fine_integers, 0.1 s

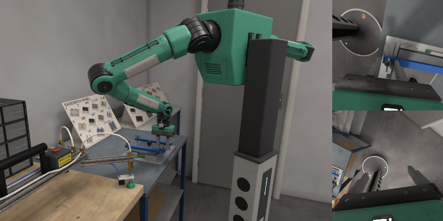R 285 -488 462, 0 0 -100, -35 -94 0, 110. L 275 222 76, 0 0 -100, 85 53 0, 38. Base. Camera -576 971 550, 72 -65 -24, -66 -75 2
28479,-48789,46179,-30902,5544,81,11000,27469,22197,7616,-15288,-27433,24,3761,0,0,0

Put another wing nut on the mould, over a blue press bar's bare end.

28464,-48796,46182,-30904,5544,62,11000,27473,22200,7592,-15243,-27460,31,3996,13,-7,-5
